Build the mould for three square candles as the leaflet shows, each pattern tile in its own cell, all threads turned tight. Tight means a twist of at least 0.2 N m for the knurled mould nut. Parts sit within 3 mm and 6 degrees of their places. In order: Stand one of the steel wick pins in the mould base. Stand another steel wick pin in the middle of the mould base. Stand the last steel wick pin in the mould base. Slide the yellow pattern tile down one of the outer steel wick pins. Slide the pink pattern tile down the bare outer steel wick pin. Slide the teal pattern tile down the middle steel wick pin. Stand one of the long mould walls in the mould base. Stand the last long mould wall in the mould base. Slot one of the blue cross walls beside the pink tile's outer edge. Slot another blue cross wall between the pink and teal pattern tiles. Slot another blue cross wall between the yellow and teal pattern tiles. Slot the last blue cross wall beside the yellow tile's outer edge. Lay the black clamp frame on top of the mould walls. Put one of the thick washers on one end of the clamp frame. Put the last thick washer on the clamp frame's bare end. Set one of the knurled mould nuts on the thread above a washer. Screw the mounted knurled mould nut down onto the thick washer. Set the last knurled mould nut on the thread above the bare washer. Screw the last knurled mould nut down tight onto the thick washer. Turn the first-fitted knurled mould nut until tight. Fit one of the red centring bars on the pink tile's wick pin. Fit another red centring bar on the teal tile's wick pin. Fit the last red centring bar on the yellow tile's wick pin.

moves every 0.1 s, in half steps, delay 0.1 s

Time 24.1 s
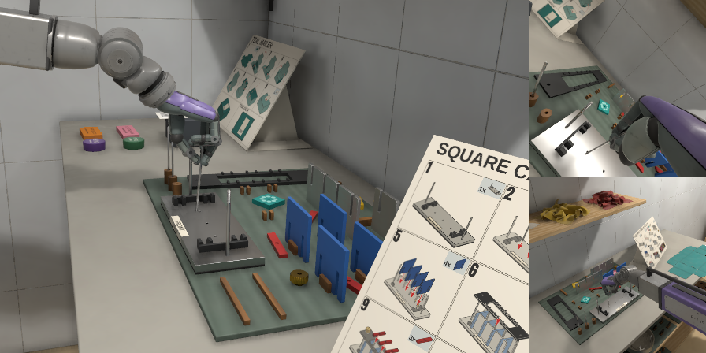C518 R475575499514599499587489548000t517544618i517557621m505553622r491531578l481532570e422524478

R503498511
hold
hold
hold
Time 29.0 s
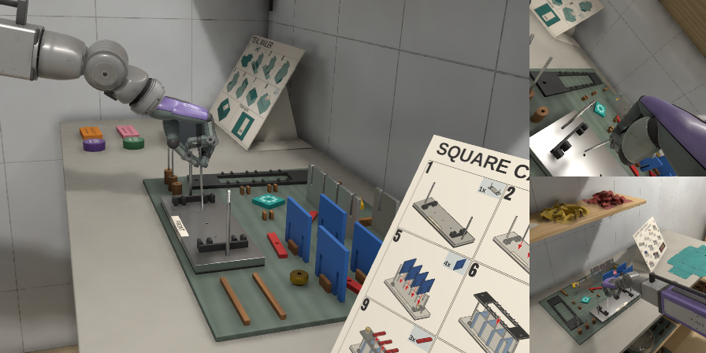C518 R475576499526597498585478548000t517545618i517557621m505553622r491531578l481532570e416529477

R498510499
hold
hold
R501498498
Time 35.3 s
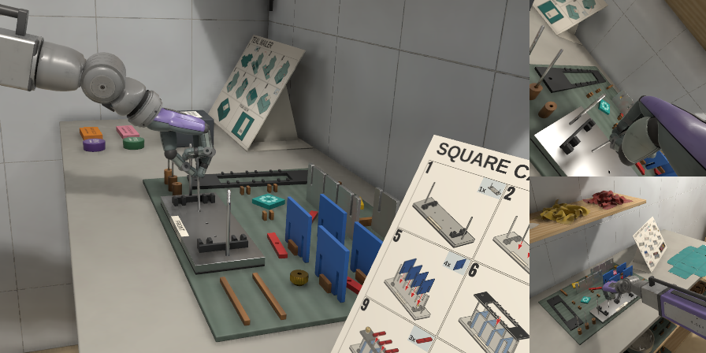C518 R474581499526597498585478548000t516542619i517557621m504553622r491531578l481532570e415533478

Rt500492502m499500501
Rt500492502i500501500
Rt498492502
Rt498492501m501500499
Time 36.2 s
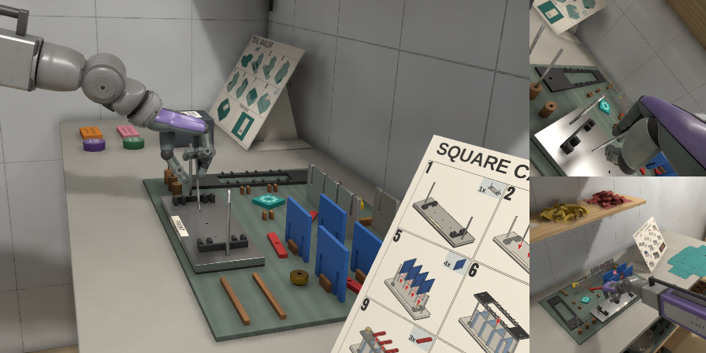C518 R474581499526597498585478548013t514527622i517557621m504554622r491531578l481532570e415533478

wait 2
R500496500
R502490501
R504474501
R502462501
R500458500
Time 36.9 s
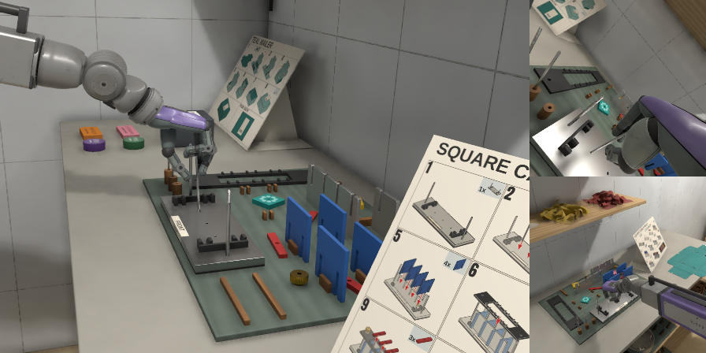C518 R474578500526597498585478548013t514527622i517557621m504554622r491531578l481532570e415529478

R499466498
R501480498
hold
R500498500
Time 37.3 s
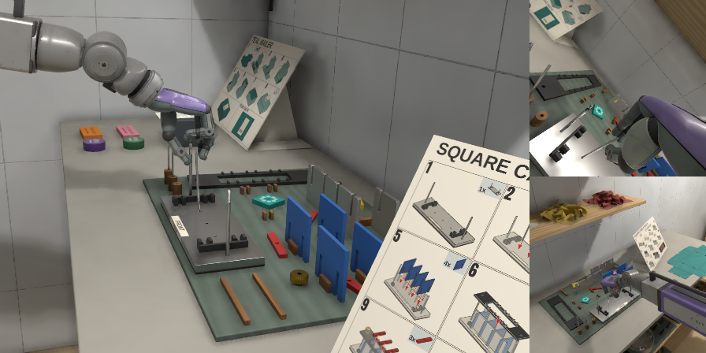C518 R474573500526597498585478548013t514527622i517557621m504554622r491531578l481532570e415526478

hold
hold
R494490507
R489482520501500504500
R481474543502500509500
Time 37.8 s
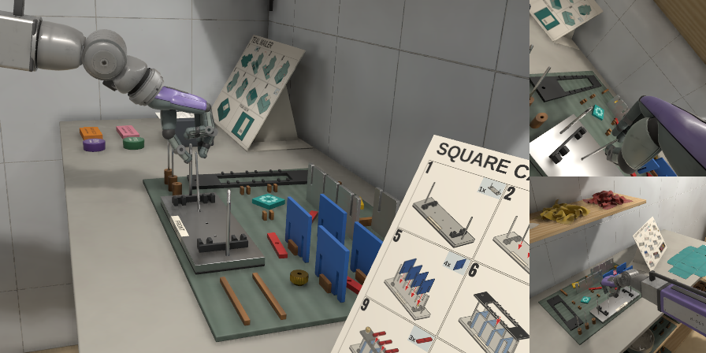C518 R473571502525597499585479548013t514527622i517557621m504554622r491531578l481532570e415524480

R474470561501500513500
R464474582502500517500
R459480593501500519500
R456488598501500519500
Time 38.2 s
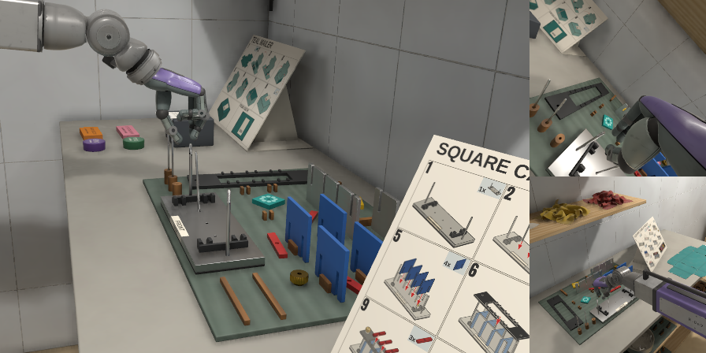C518 R466566517514599499587488548013t514527622i517557621m504554622r491531578l481532570e413518492

R459494595501498519500
R464500582502498517500
R470506567502500515500
R481508541502500509500
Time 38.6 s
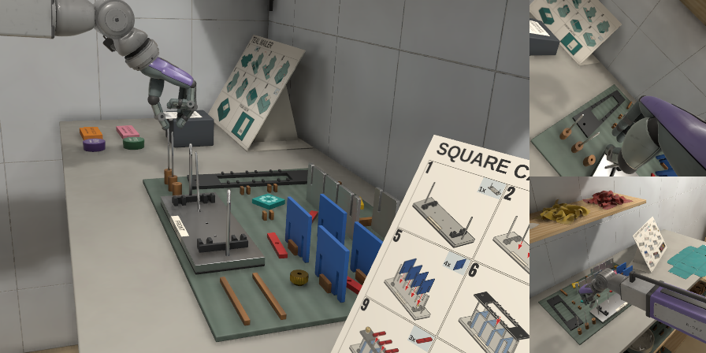C518 R458567536502600500588499548013t514527622i517557621m504554622r491531578l481532570e412515506

R491508518503500505500
R497506505
hold
R499498498
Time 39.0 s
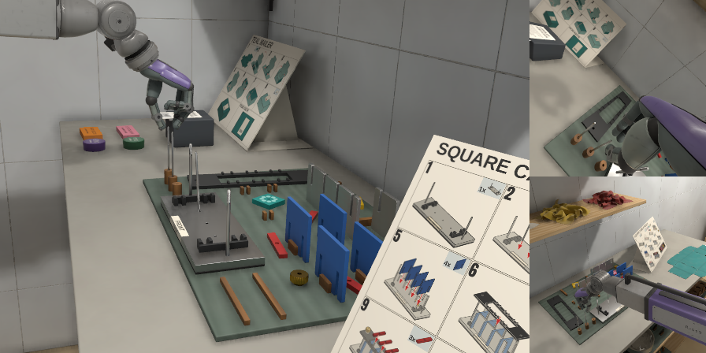C518 R457568537500600501588499548013t514527622i517557621m504554622r491531578l481532570e412516508

hold
hold
hold
hold
hold
hold
hold
Rm501498499
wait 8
R501504498
R502510499
R504520499498500501500
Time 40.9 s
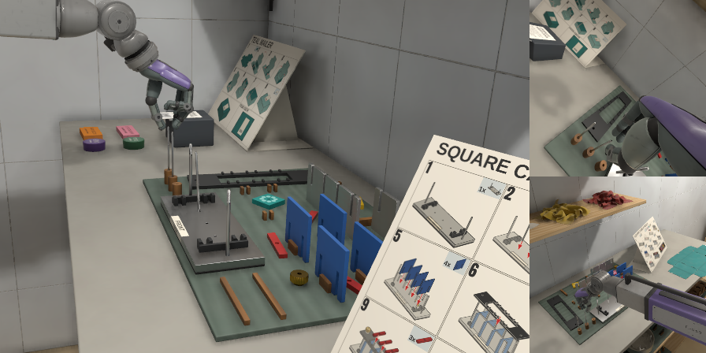C518 R458569537500600501588499548012t514528622i517557621m505553621r491531578l481532570e413517508

R504526499
R501528498
R499524498
R495520497
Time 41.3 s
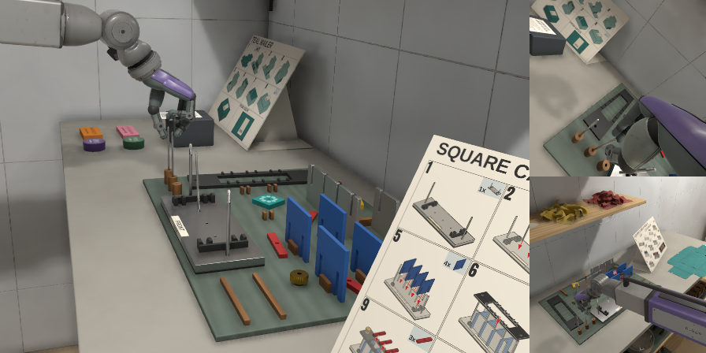C518 R458574537500600499588501548012t514528622i517557621m505553621r491531578l481532570e414522509

R495512497
R493506494
R495502495
hold
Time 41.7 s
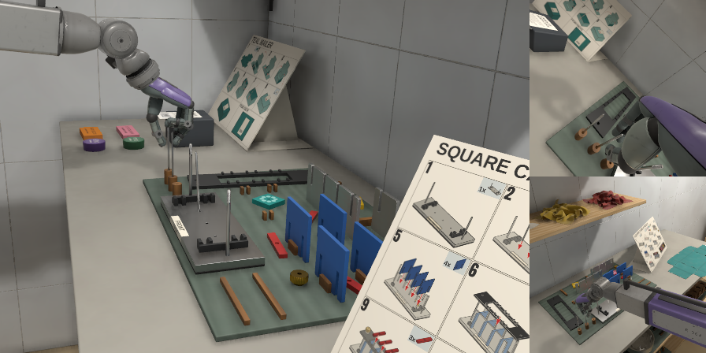C518 R457577537500600499588500548012t514528622i517557621m505553621r491531578l481532570e413523508

hold
Rt500504500
Rt501510498
Rt501511497
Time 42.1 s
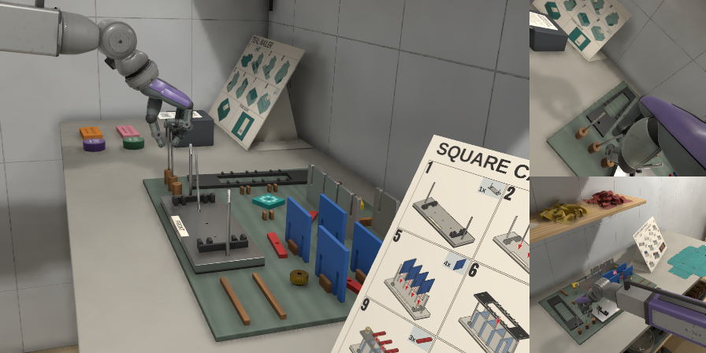C518 R457577536500600499588500548006t515533621i517557621m505553621r491531578l481532570e413523508

Rt502510496
Rt502509497
Rt502507497
Rt501506498
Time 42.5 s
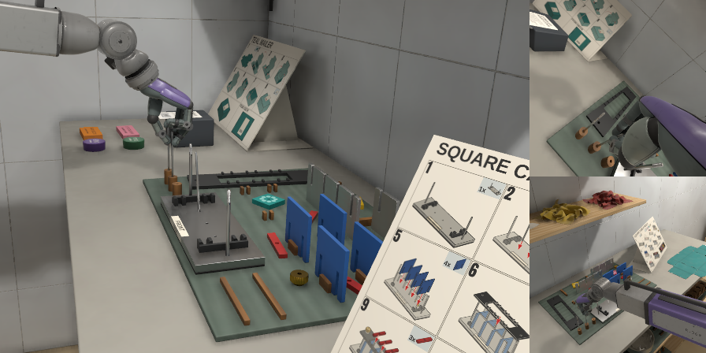C518 R457577536500600499588500548000t517542618i517557621m505553621r491531578l481532570e413523508

Rt500506498m500498499
Rt500504499i500499500m500497499
hold
Rm500497499
Rt499502499
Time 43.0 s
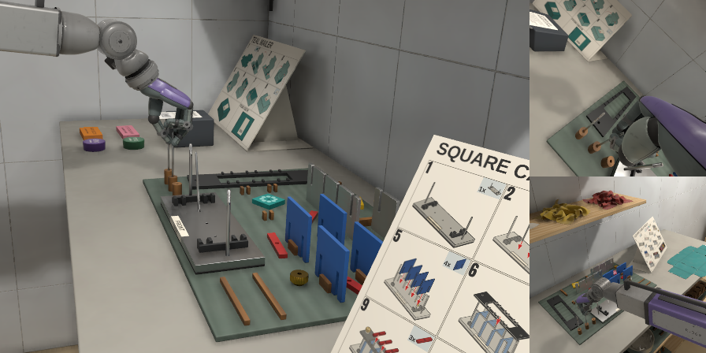C518 R457577536500600499588500548000t517544618i517558621m504551621r491531578l481532570e413523508

Rm500498499
R499496498
R499492498
R499484498
R498474499
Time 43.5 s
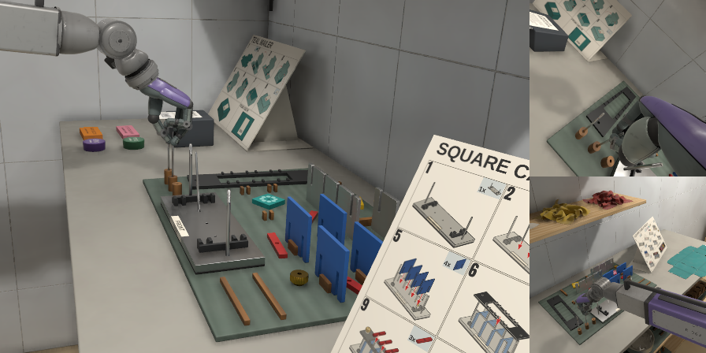C518 R457576536500600499588501548000t517544618i517558621m504550620r491531578l481532570e412522508

R501462496
R504452491
R509442480
R515426467
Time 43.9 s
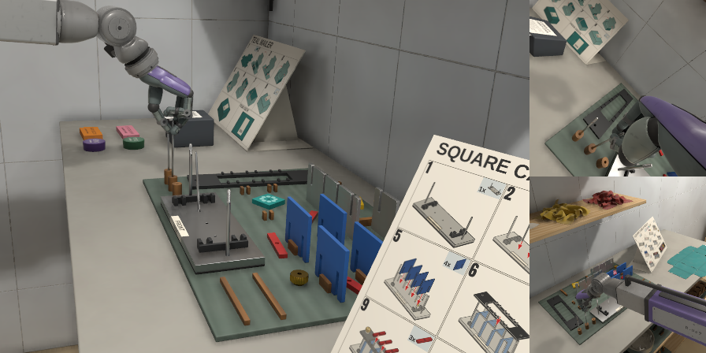C518 R458567535500600499588500548000t517544618i517558621m504550620r491531578l481532570e413515507

R520414454
R524406446
R530408442
R534414434
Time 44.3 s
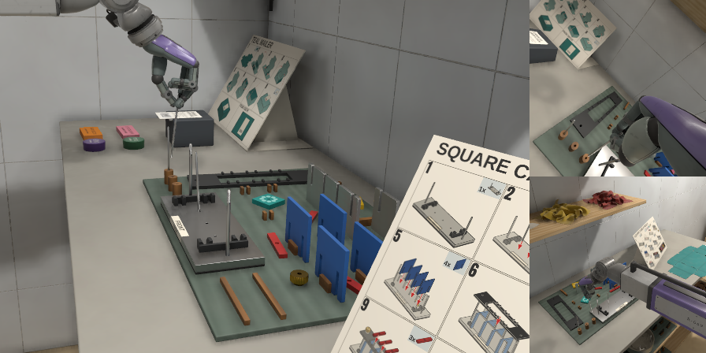C518 R463549525500600500588500548000t517544618i517557621m504550620r491531578l481532570e417500499

R537434423
R541454412
R547474405
R550490403
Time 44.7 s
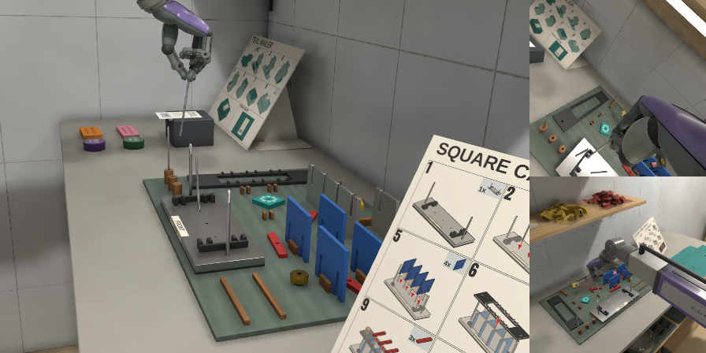C518 R470539511500600500588500548000t517544618i517557621m504550620r491531578l481532570e425492485

R546512409
R537538421
R528562441
R518578463
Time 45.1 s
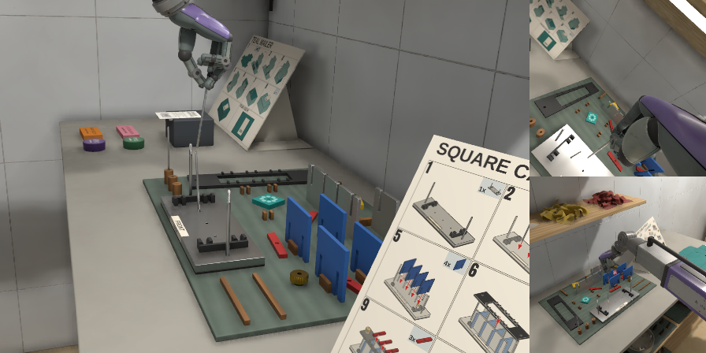C518 R479543493499600500588501548000t517544618i517557621m504550620r491531578l481532570e433497472

R509584480
R503578490
R499568496
R499560498
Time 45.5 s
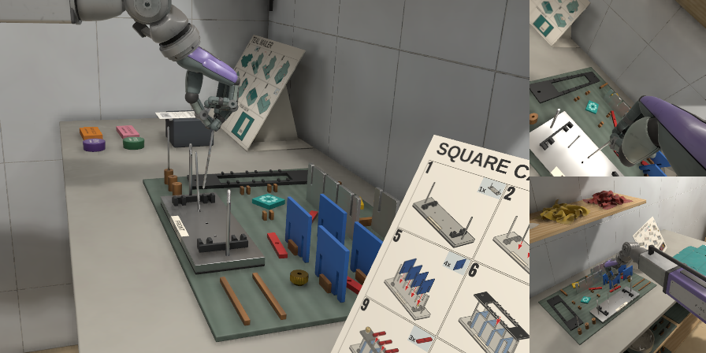C518 R481560490500600500588501548000t517544618i517557621m504550620r491531578l481532570e434511470

R498548499
R498532499
R498516499
hold
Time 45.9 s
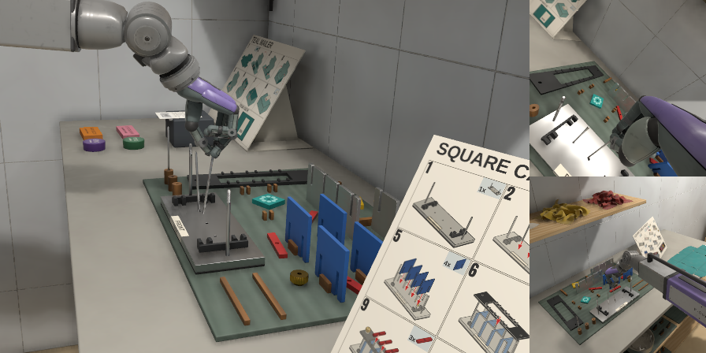C518 R481569490500600500588500548000t517544618i517557621m504550620r491531578l481532570e434517470

hold
hold
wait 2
R497500497503500497500
R495502495504500493500
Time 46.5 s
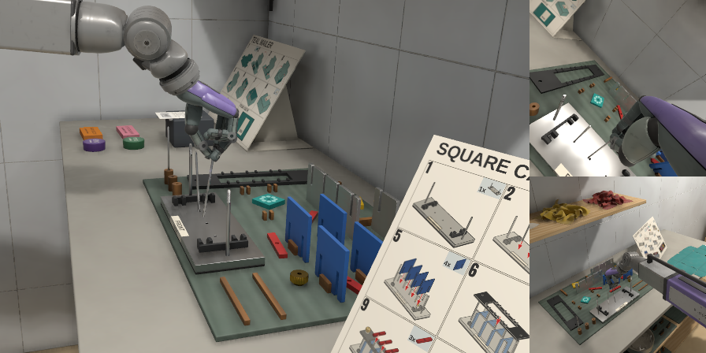C518 R481570489501600501588499548000t517544618i517557621m504550620r491531578l481532570e433518469

R493504494505500489500
R493504494507500487500
R492504492508500486500
R492504492508500486500
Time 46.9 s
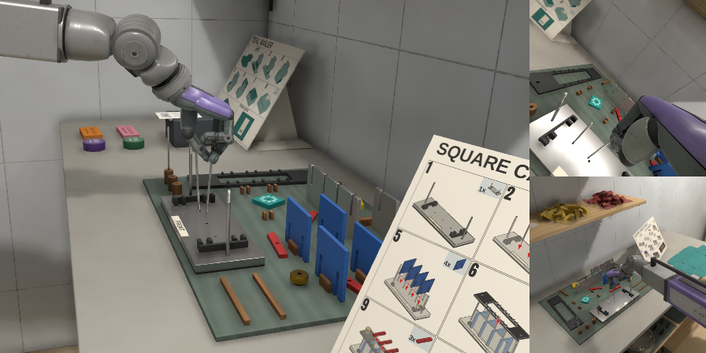C518 R480571489509600504587490548000t517544618i517557621m504550620r491531578l481532570e429521467

R492504492507500487500
R495502495506500491500
R497502497503500495500
hold
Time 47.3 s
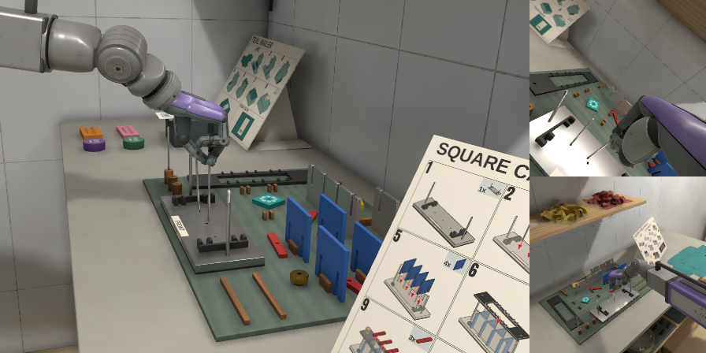C518 R480571488516598508586482547000t517544618i517557621m504550620r491531578l481532570e425524465

hold
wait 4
R498498501
hold
hold
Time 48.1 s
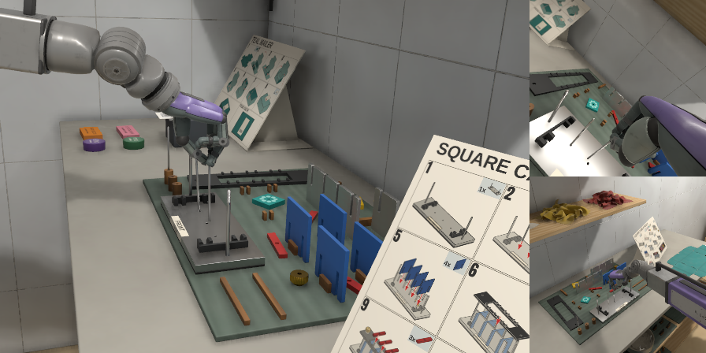C518 R479572488516598508586482547000t517544618i517557621m504550620r491531578l481532570e424524465

hold
R501502490
R500506484
R500506485
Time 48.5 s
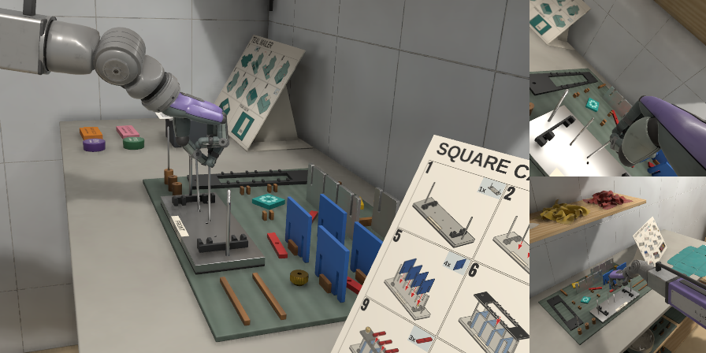C518 R480572487516598508586482547000t517545617i517557621m504550620r491531578l481532570e425524464

R500504494
R501504498
R500508500
R500510500
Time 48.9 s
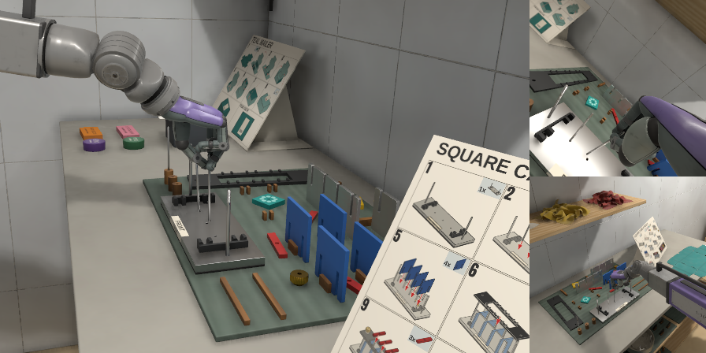C518 R480574486516598508586482547000t517545617i517557621m504550620r491531578l481532570e425525463

R500510500
hold
hold
R499498498
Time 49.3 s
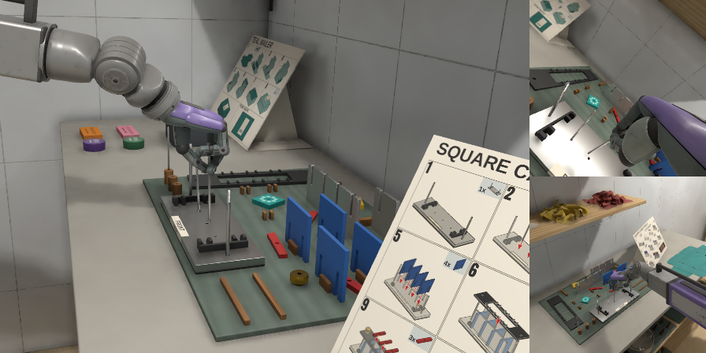C518 R480575486516598508586482547000t517545617i517557621m504550620r491531578l481532570e425526463

R498494499
R500494506
R505496514
R503498511
hold
